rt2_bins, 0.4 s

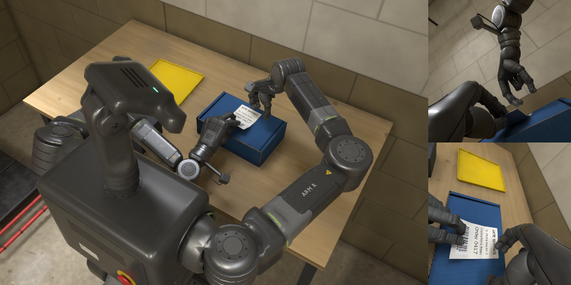R 558 -5 984, -8 -11 -99, 53 84 -13, 45, tips 15 17 124, 23 77 125, 6 77 125, -10 40 66, -21 39 59. L 484 44 962, 91 -4 -42, -42 -7 -91, 0, tips 15 -42 125, 24 -51 126, 6 -54 125, -10 -43 56, -22 -42 51. Base. Camera -248 -361 1870, 54 35 -77, 55 -84 0

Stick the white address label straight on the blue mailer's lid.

0 127 142 110 115 136 132 137 128 128 128 128 128 128 128 128 128 128 128 128 128 128 128 128 129 128 128 128 128 255 128 128 128 128 128 128 128 128 128 128 128 128 128 128 128 128 128 128
